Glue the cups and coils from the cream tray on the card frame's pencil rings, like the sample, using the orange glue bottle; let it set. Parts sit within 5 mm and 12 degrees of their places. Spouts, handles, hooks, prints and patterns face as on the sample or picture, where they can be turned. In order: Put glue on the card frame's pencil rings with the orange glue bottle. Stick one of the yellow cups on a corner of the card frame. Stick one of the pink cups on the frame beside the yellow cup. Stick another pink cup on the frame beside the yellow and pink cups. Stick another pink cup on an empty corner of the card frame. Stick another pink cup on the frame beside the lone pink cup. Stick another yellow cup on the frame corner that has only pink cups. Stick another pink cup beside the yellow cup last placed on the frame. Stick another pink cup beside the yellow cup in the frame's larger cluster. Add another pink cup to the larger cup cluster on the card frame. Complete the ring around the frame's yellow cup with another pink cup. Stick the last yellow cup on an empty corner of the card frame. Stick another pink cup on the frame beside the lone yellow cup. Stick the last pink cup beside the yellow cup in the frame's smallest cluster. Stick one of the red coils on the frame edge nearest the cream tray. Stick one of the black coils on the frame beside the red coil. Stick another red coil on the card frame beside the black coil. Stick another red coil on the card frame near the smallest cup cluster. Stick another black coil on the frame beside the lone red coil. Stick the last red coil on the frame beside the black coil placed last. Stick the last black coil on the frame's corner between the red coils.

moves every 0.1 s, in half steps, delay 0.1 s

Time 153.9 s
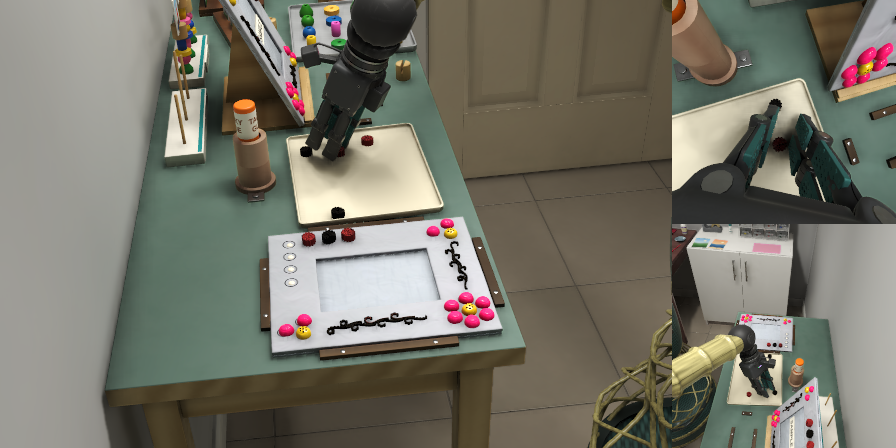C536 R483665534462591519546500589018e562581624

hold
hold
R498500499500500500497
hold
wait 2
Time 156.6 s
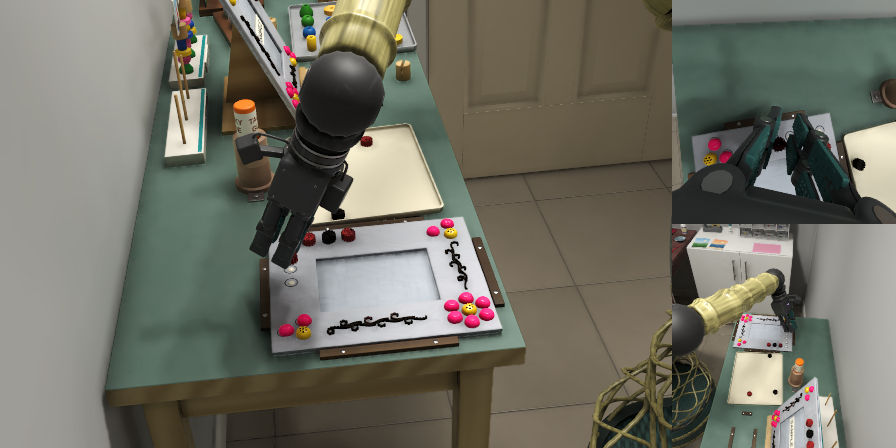C536 R468658457461591515534499594017e529575559

hold
hold
hold
hold
hold
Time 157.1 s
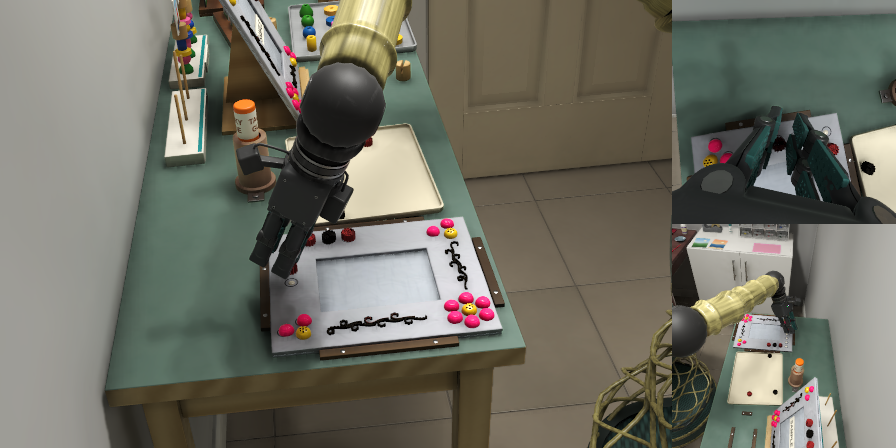C536 R468659457460591514534500594017e528575559

hold
R501500503
hold
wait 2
R499508497
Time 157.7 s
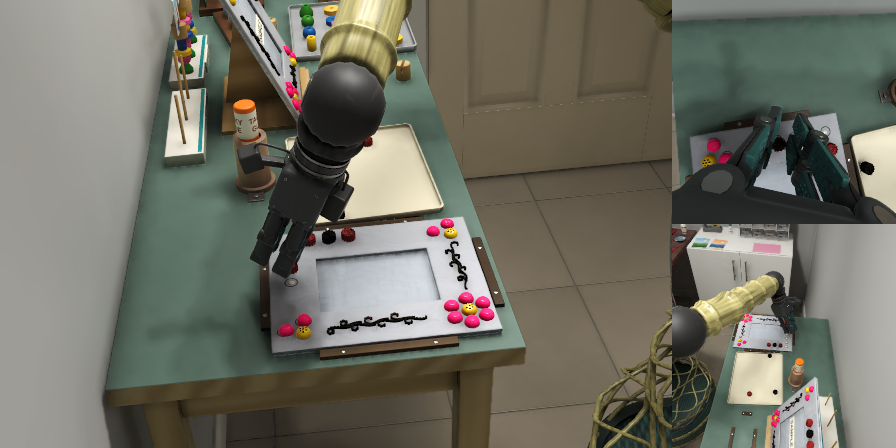C536 R469659457460591514534500594017e528575559

R499516497
R501520498
R501516498
R500512500
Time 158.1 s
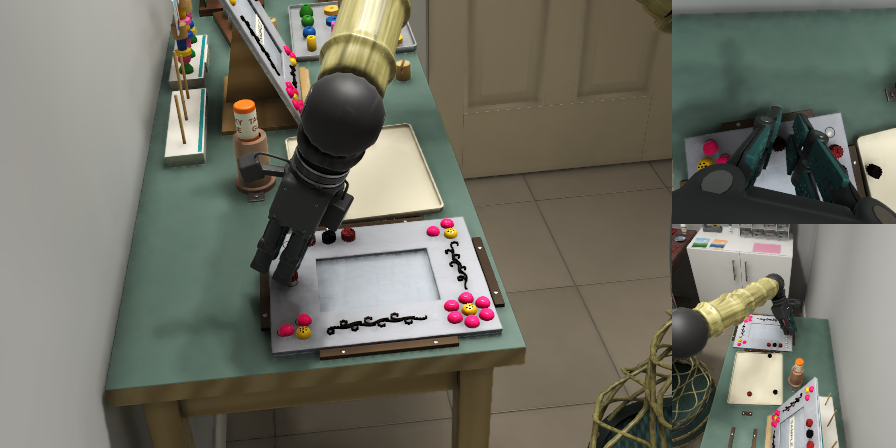C536 R468663457460591514534500594017e527577559

R500508500
R500504500
R500502500500500500505
hold
hold
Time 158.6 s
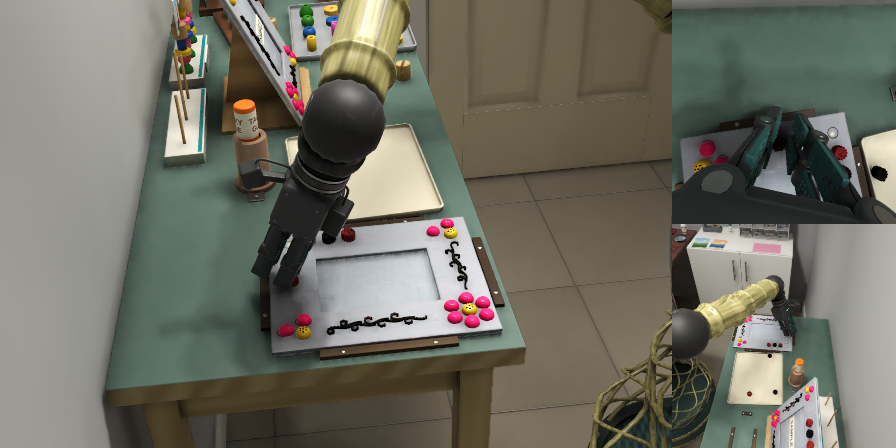C536 R468664457460591514534500594017e527577559

hold
hold
hold
hold
hold
